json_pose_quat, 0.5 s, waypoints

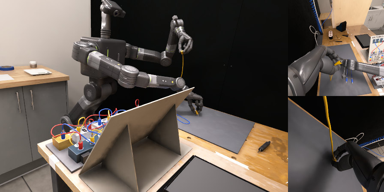R 655 104 888, 34 -3 -94, 65 73 21, 7, tips 15 34 124, 24 56 125, 6 56 125, -10 43 56, -22 42 51. L 500 140 1237, -2 -53 -85, -100 3 0, 9, tips 15 -35 124, 24 -59 125, 6 -58 125, -10 -43 56, -22 -42 51. Base. Camera 818 -949 1292, -43 84 -32, 87 48 8
{"right": {"position": [0.655, 0.104, 0.888], "rotation": [0.167, 0.361, 0.916, 0.049], "gripper": 0.007, "thumb": [0.015, 0.034, 0.124], "index": [0.024, 0.056, 0.125], "middle": [0.006, 0.056, 0.125], "ring": [-0.010, 0.043, 0.056], "little": [-0.022, 0.042, 0.051]}, "left": {"position": [0.500, 0.140, 1.237], "rotation": [0.199, 0.671, -0.688, 0.190], "gripper": 0.009, "thumb": [0.015, -0.035, 0.124], "index": [0.024, -0.059, 0.125], "middle": [0.006, -0.058, 0.125], "ring": [-0.010, -0.043, 0.056], "little": [-0.022, -0.042, 0.051]}, "base": [0.000, 0.000, 0.000]}

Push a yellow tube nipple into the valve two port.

{"right": {"position": [0.655, 0.104, 0.895], "rotation": [0.161, 0.362, 0.917, 0.049], "gripper": 0.000, "thumb": [0.016, 0.046, 0.120], "index": [0.023, 0.049, 0.123], "middle": [0.005, 0.049, 0.122], "ring": [-0.011, 0.042, 0.056]}, "left": {"position": [0.502, 0.142, 1.224], "rotation": [0.194, 0.631, -0.727, 0.188], "gripper": 0.000, "thumb": [0.017, -0.045, 0.121], "index": [0.023, -0.055, 0.124], "middle": [0.006, -0.055, 0.123], "ring": [-0.011, -0.043, 0.055]}}
